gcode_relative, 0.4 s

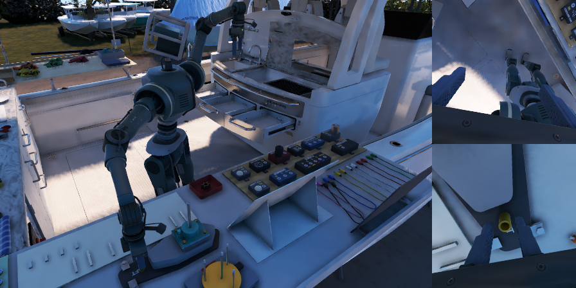R 256 -755 55, 0 0 -100, 68 -73 0, 34. L 312 276 536, 0 0 -100, 0 -100 0, 110. Base. Camera 689 -1257 865, -27 82 -51, 95 31 0

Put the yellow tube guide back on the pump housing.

T1 G91 G1 X-0.6 Y-1.0 Z-17.2
